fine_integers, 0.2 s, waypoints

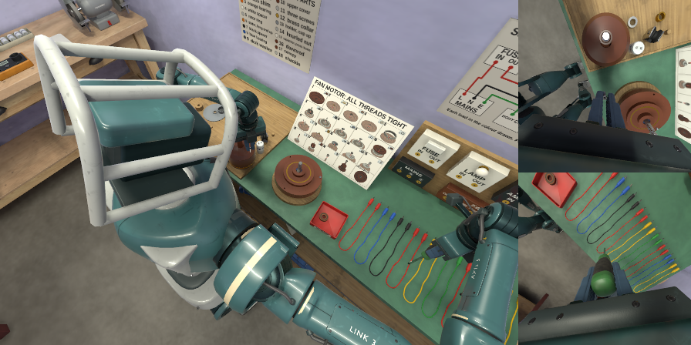R 401 -508 272, 0 0 -100, 89 -46 0, 29. L 360 126 202, 0 1 -100, 87 -49 -1, 8. Base. Camera -10 -288 928, 36 37 -85, 67 -74 -3
40128,-50797,27160,-26788,-16376,37,2883,35977,12613,20244,-27006,-15880,4,790,0,0,0

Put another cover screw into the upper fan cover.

40087,-50803,27218,-26782,-16374,28,37,36106,7799,18044,-27009,-16041,42,541,-1,0,1
